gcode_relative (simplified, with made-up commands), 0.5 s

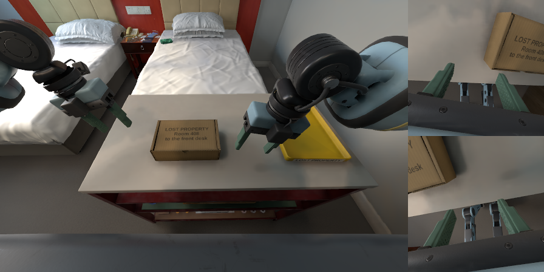R 405 -129 971, 1 17 -98, -4 -98 -17, 70. L 471 253 982, 0 -26 -96, 3 -96 26, 70. Base. Head 0 52. Camera 200 0 1273, 62 0 -78, 0 -100 0

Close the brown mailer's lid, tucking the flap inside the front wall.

M2
